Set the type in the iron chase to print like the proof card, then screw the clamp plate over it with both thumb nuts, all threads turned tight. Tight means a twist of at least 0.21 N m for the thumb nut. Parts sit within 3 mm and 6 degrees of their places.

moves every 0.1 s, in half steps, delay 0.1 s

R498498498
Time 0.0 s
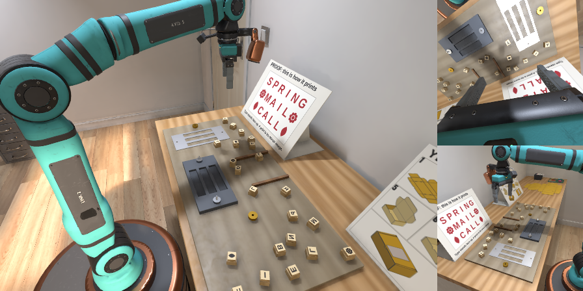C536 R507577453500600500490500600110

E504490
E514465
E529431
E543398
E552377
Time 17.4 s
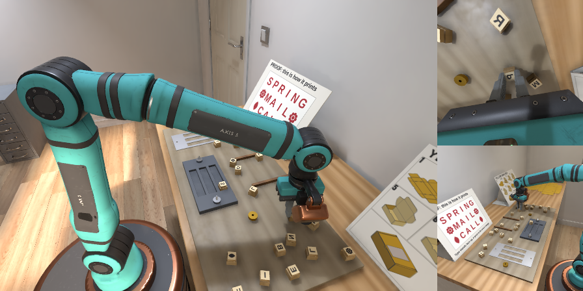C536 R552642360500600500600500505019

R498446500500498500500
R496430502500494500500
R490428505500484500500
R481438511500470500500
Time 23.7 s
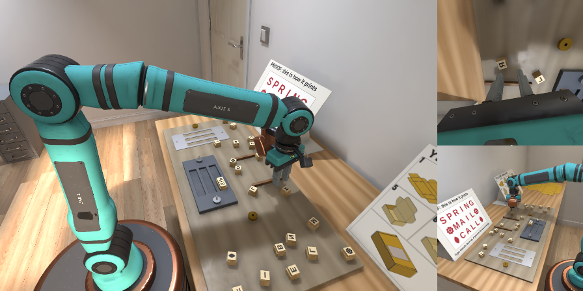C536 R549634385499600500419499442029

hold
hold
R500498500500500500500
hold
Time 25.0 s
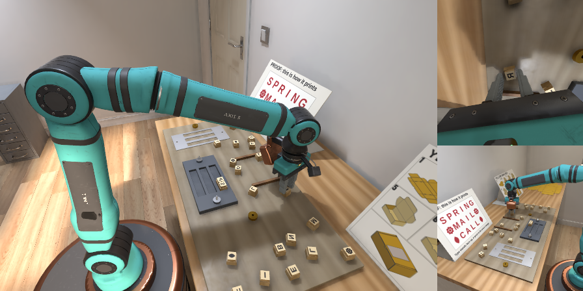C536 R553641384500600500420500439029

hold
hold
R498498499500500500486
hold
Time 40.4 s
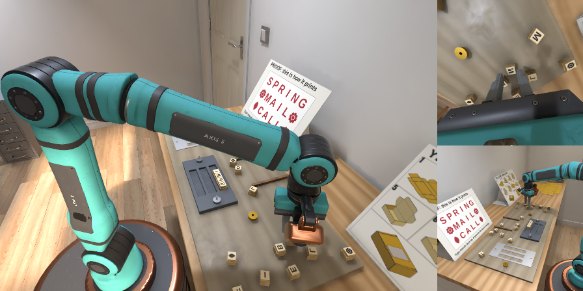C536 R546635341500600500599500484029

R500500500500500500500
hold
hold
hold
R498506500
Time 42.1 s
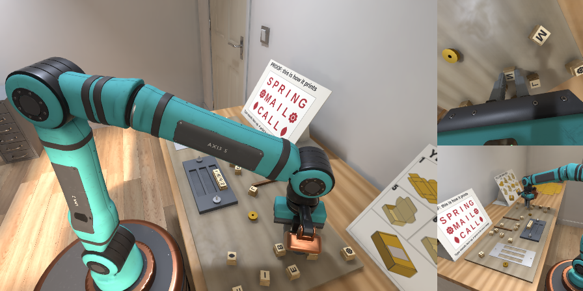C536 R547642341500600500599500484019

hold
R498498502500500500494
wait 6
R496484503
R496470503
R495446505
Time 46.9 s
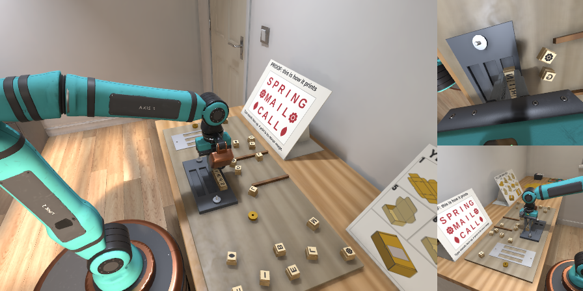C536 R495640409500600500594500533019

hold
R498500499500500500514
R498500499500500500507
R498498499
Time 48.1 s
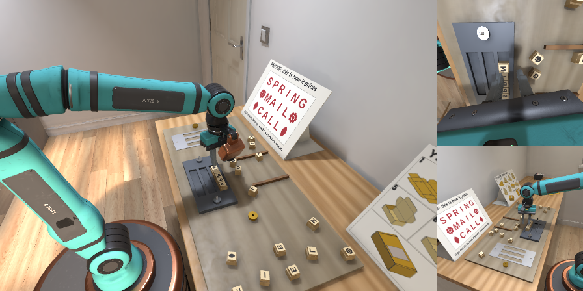C536 R500633410500600500581500559029

R583506505500372500500
R575510503500380500500
R557510502502410499500
R534508500502442499500
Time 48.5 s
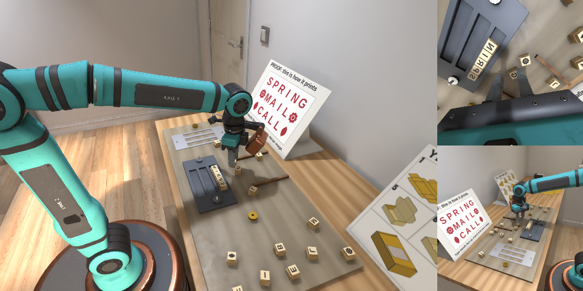C536 R513634410499600500528500596029

hold
R506500499500488498500
hold
hold
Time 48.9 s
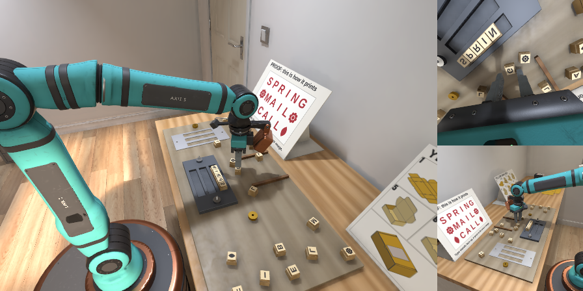C536 R516635410500600500510500599029

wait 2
R498506500
R496516500
R496528500
R498534498
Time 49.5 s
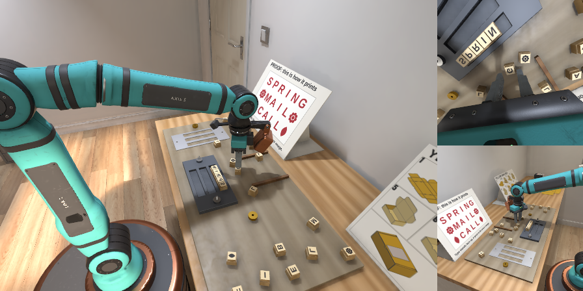C536 R516636411500600500510500600029

R498532498
R498526498
hold
hold
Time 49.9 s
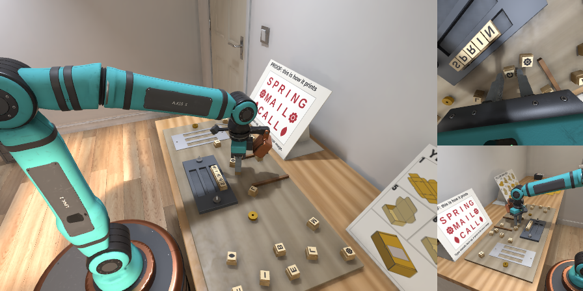C536 R516641410500600500510500600029

hold
R500498500500500500486
hold
hold
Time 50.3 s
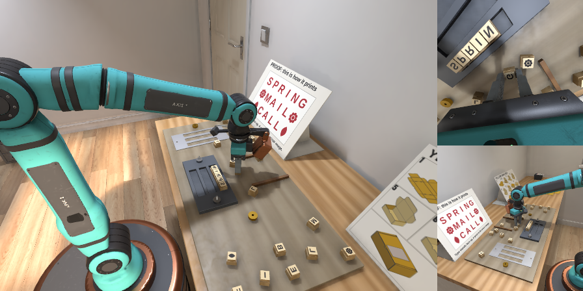C536 R516642410500600500510500600019

hold
R498498498500500500494
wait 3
R498486500
R498470500
R494446501500504500500
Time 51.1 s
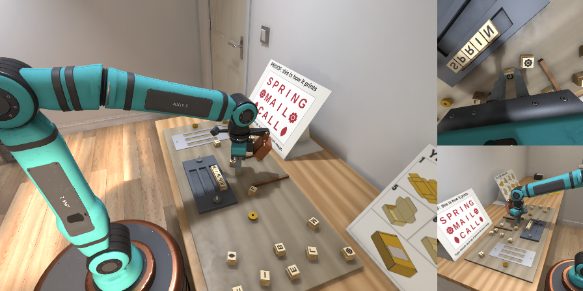C536 R516642410500600500510500600019

R488430501500514500500
R466430505500546500500
R443442511500580500500
R419466514500610500500
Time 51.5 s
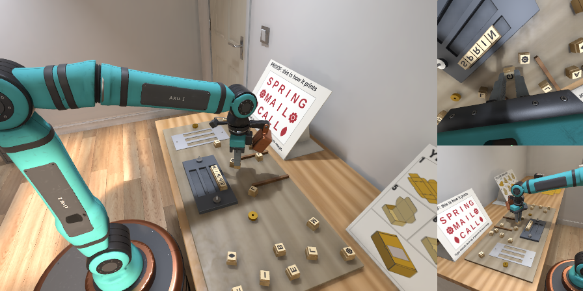C536 R515633411500600500516500599019

R407490516500628500500
R404506517500632500500
R407516517500628500500
R428516515500600500500
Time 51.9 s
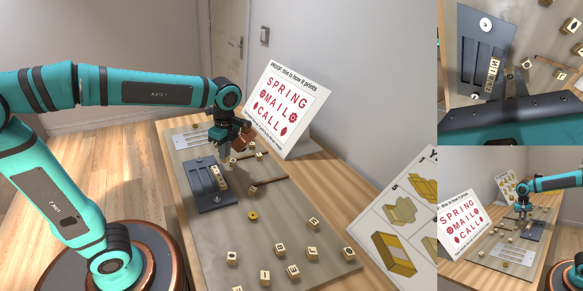C536 R502630413500600500570500572019

R451514509502566501500
R475508505502534501500
hold
hold
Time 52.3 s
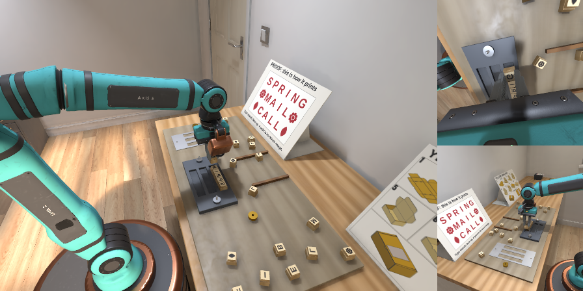C536 R493633415500600500594500535019

hold
hold
R498504499
R498512499
R498520499
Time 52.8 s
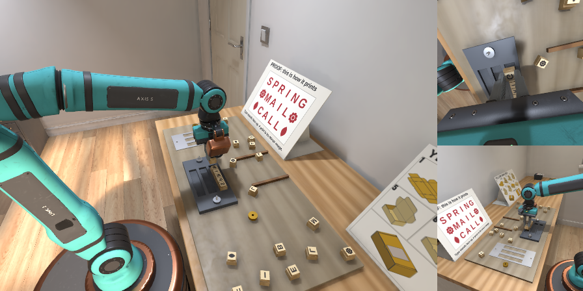C536 R493633415500600500594500533019

R498524499
R499522497
R499520497
R499518497
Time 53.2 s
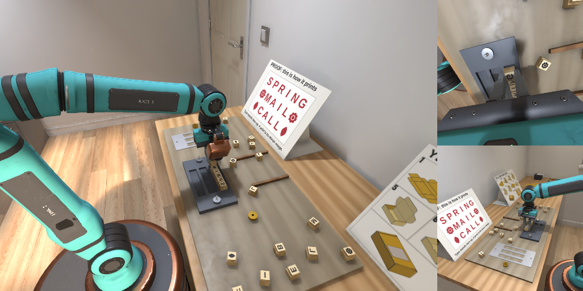C536 R493636415500600500594500533019

R498516499
R498514499
R498512499
R498510499
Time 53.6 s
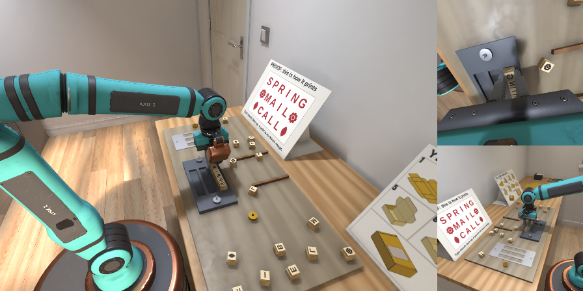C536 R493639415500600500594500533019

hold
hold
hold
R498500499500500500515
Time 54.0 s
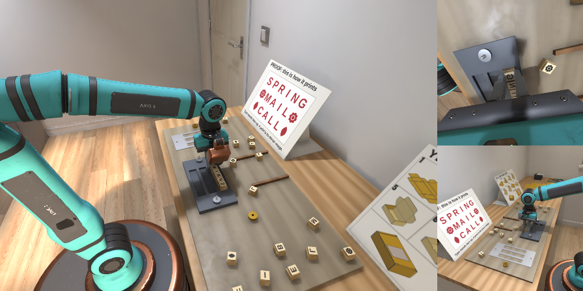C536 R493641415500600500594500533019

R498500499500500500507
hold
hold
R498496499
R498488499
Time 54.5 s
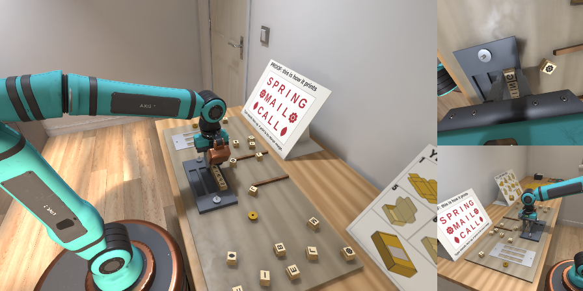C536 R493641415500600500594500533026

R500478500500498500500
R509464503500486500500
R521454505500468500503
R548458515500430500500
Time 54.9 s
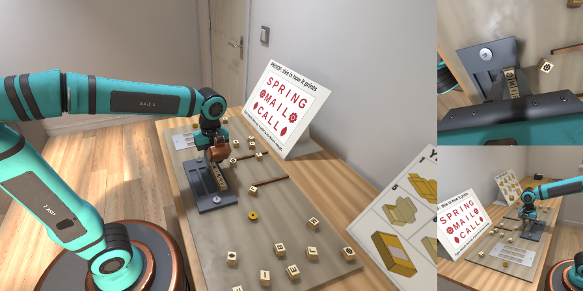C536 R493638415500600500593500536026

R573472521500396500500
R589490527500372500500
R593502528500368500500
R571508523500394500500
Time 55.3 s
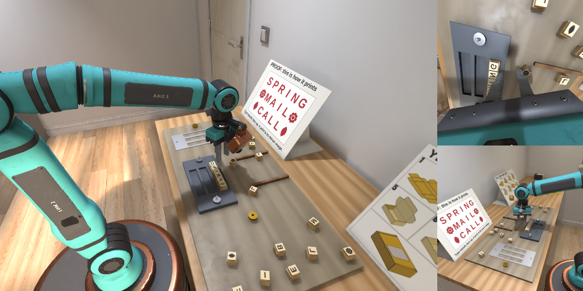C536 R504634418500600500564500577029

R546506514500428500500
R523504506
R509500501501484497500
hold
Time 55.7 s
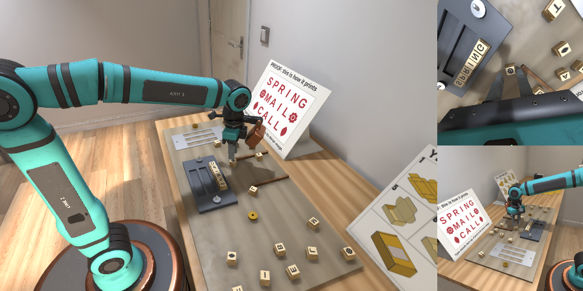C536 R512635421499600500530500596029

hold
hold
hold
R498506501
R498516501
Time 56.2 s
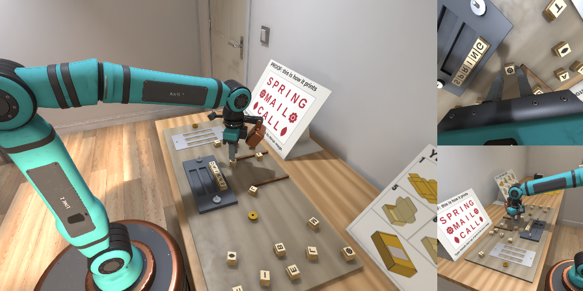C536 R512635421500600500528500596029

R498528499
R498534499
R498532499
R498524499
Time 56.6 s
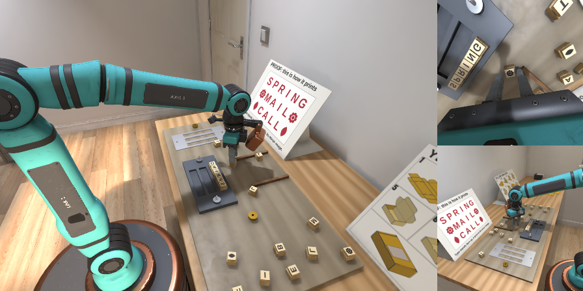C536 R512639421500600500528500596029

R498516499
R498506499
hold
hold
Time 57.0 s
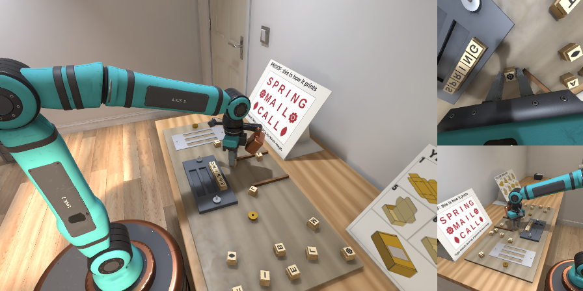C536 R512642421500600500528500596029

R500498500500500500486
hold
hold
hold
R498498499
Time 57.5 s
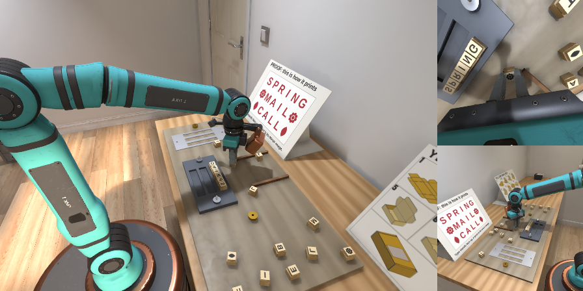C536 R512642421500600500528500596019

R498498499500500500494
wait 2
R498486499
R498470499
R496446495500504500500
R491430484500512500500
R472430450500538500500
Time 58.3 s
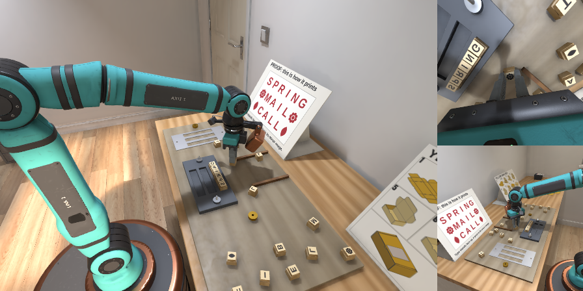C536 R512639421500600500529500596019

R452442414500566500500
R433466378500594500500
R421490358500608500500
R420508354498612501500
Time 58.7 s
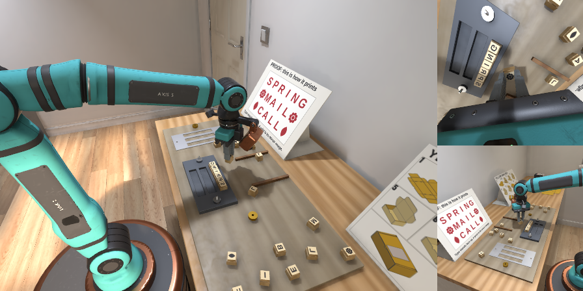C536 R506630411500600501553499585019

R425516362498606501500
R442516396497582500500
R462514433497554501500
R481510466
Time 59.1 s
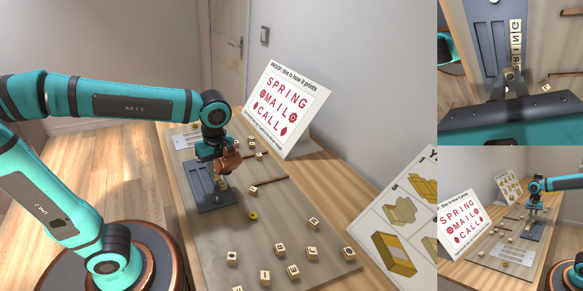C536 R495631390500600501590499544019

hold
hold
R496500499
hold
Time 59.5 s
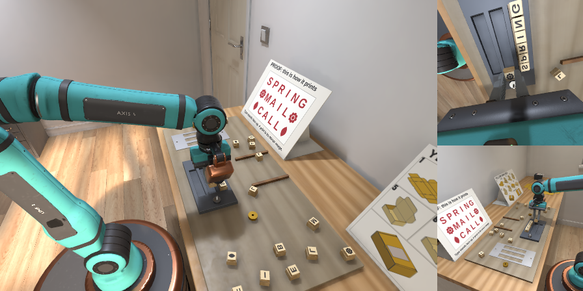C536 R493633386500600500594500533019

hold
R498504499
R498512499
R498522499
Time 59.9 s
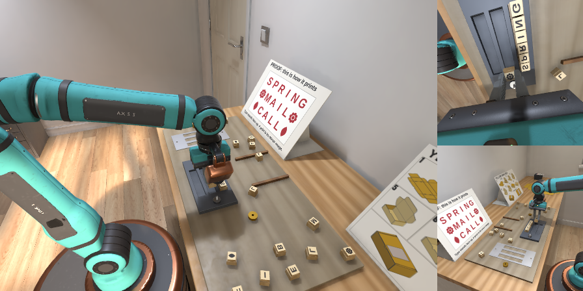C536 R493633386500600500594500533019

R498530499
R498530499
R498528499
R498522499
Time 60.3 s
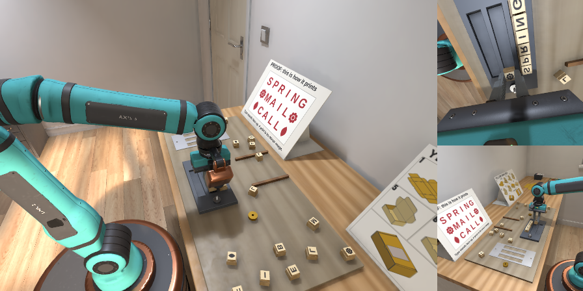C536 R493637386500600500594500533019

R498518499
hold
R498506499
hold
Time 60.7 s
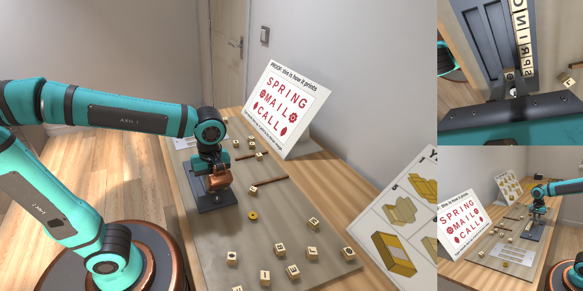C536 R493640386500600500594500533019

R498500499
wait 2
R498500499500500500515
R498500499500500500507
hold
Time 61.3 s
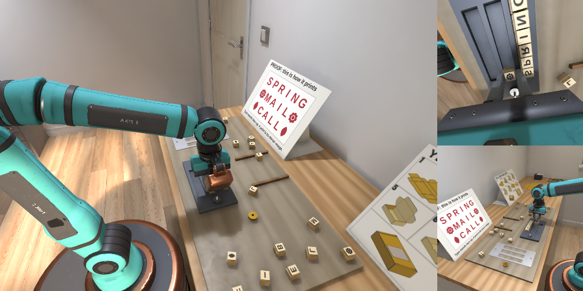C536 R493641386500600500594500533033

hold
R498492499
R498484499
R503470499500502500500
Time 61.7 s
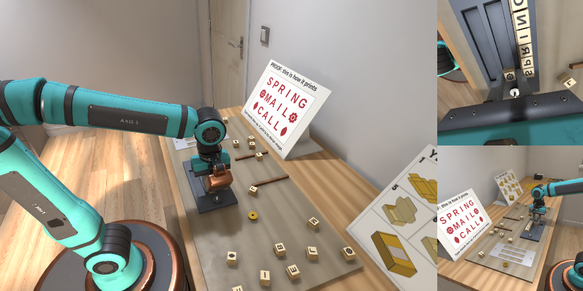C536 R493641386500600500594500533026

R510456495500506500500
R531452485500518500503
R558460471500532500500
R596472455500550500500
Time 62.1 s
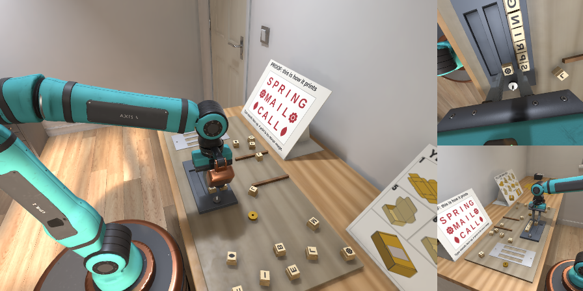C536 R495635385500600500596500529029

R630486440500566500500
R658492429500580500500
R673496420498588500500
R679498416498590500500
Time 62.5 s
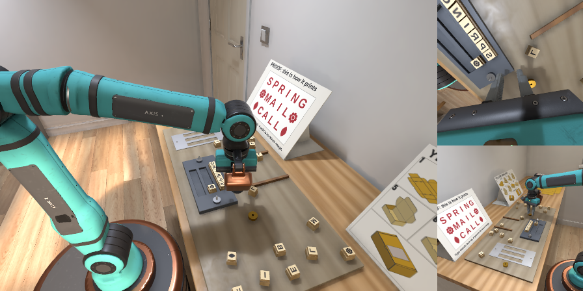C536 R515632376500600501600500495029

R680500415498592500500
R680502416500592498500
R677506418499590498500
R660510426499582498500
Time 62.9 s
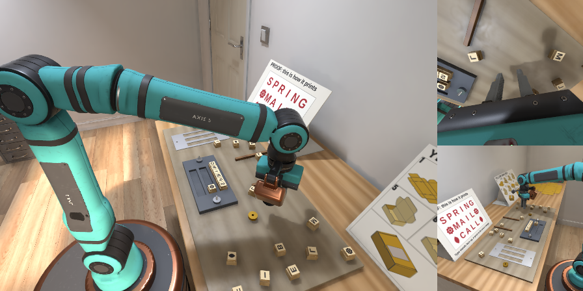C536 R542632364499600500586501450029

R636512437499570498500
R599512454499552498500
R562508471499534499500
R533506486
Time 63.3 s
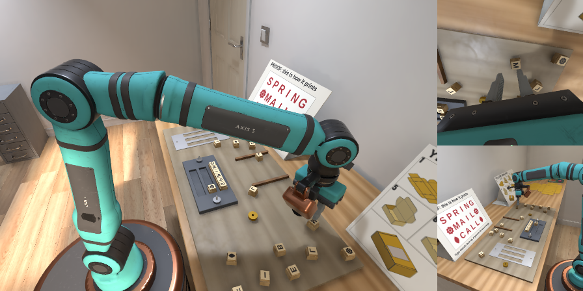C536 R562634354499600500563501422029

hold
hold
hold
hold
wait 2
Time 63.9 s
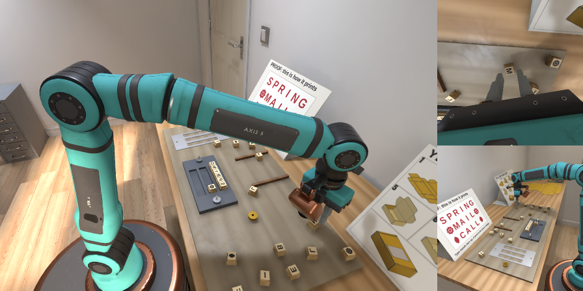C536 R565635353500600500559500419029

hold
R496496502
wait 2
R496506502
R496516502
R496528502500498500500
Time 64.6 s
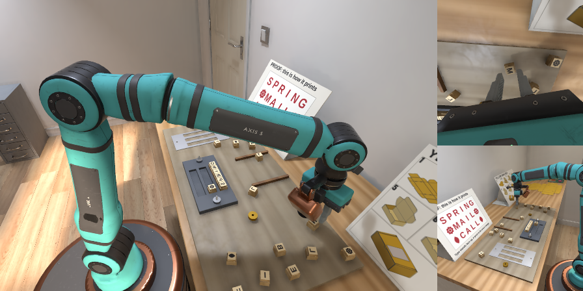C536 R565635353500600500559500419029

R497534500
R497532500
R499524502
R499514502
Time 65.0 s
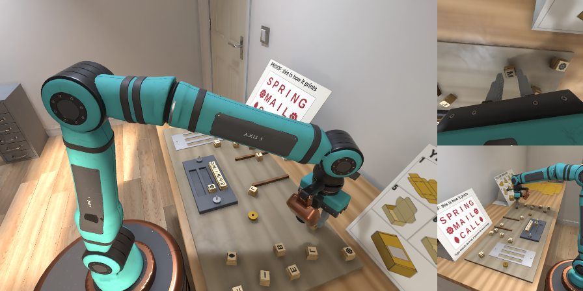C536 R565641353500600500560500420029

hold
hold
hold
R497498500500500500486
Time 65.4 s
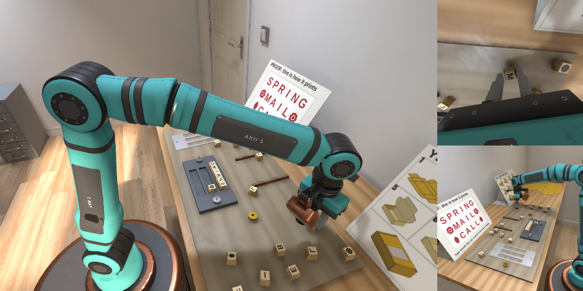C536 R565642353500600500560500420029

hold
hold
hold
hold
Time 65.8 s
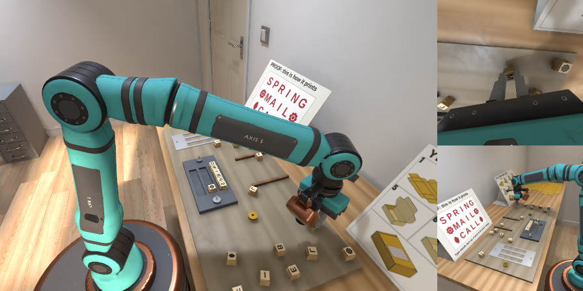C536 R565642353500600500560500420019

R500498500500500500494
hold
hold
R497498500
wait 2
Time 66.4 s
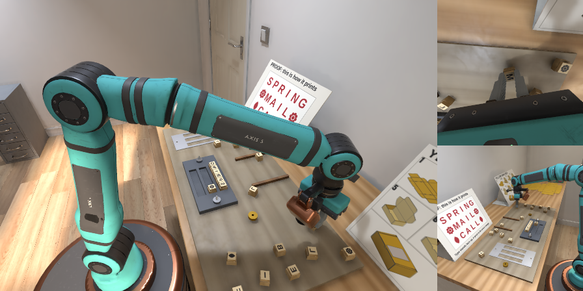C536 R565642353500600500560500420019

hold
R497498500
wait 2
R497486500
R497470500
R496446502
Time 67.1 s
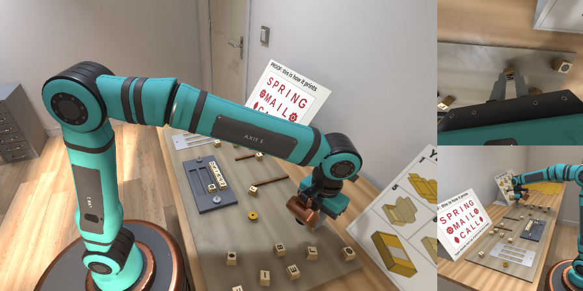C536 R565642353500600500560500420019

R489430504500496500500
R471428516498486499500
R447438528500474500500
R412458545500458500500
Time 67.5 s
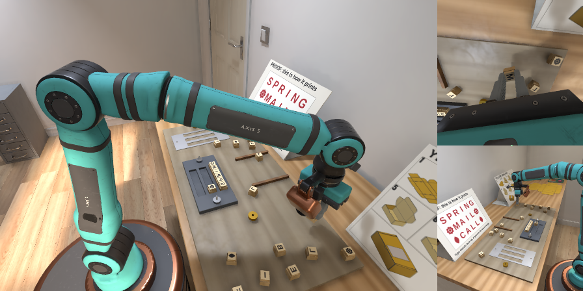C536 R563632354500600500562500422019

R382476561500444500500
R356488574500432500500
R341494582500424500500
R334498586500420500500
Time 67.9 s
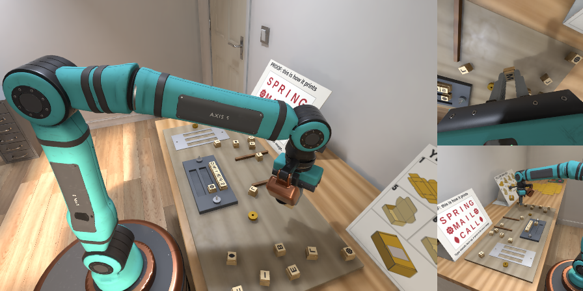C536 R546628363500600499582499443019

R330498587501418502500
R329500587501416502500
R329500587501416502500
R335506583502418501500
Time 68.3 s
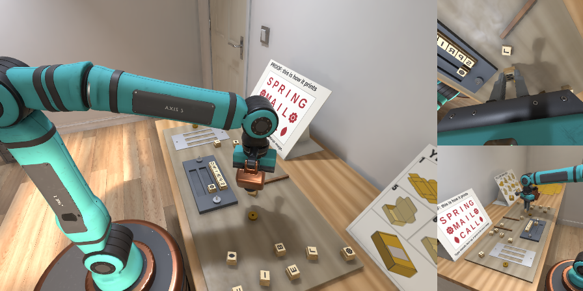C536 R521628376500600499598500482019

R342510578502424502500
R367516566502436500500
R393518553502448500500
R429518536502466500500
